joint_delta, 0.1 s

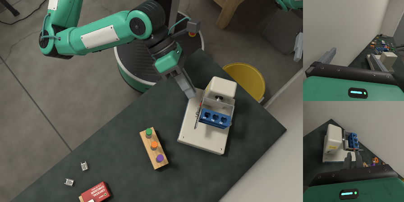R joints 58 15 -51 116 -143 78 -19, 592 80 170, 60 59 -53, 74 -18 64, 13. L joints -6 40 34 139 -122 52 -4, 505 405 215, 97 -25 -7, -25 -96 -12, 110. Torso joints 521. Camera 809 -16 728, -31 -1 -95, -7 100 2

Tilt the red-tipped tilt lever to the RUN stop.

R499490489475482484494500
